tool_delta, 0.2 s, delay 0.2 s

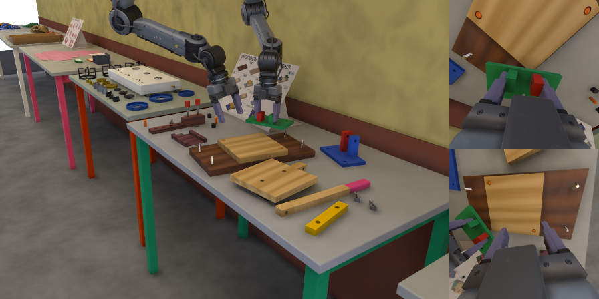R 20 431 1372, 29 96 -4, -80 22 -56, 70. L 160 472 1476, 0 100 1, -83 0 55, 68. Base. Camera 1407, 0 38 92, 100 0 0

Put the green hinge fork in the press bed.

R500500500 L509461499500500533490 B500500500
